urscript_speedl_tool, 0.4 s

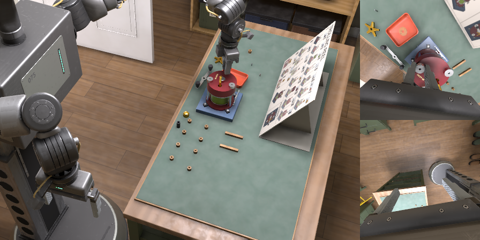R -232 960 569, 0 100 0, -96 0 27, 110. L 196 1250 1341, 0 100 0, 23 0 -97, 22. Base. Camera 1418, 1 76 65, 100 -2 0

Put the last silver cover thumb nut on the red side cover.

speedl(in_tool([0.000, 0.000, 0.000, 0.00, 0.00, 0.00]), a=5) # right
rq_move(0) # right
speedl(in_tool([0.000, 0.000, 0.016, 0.00, 0.00, 0.00]), a=5) # left
rq_move(225) # left
set_base([0.000, 0.000, 0.000])
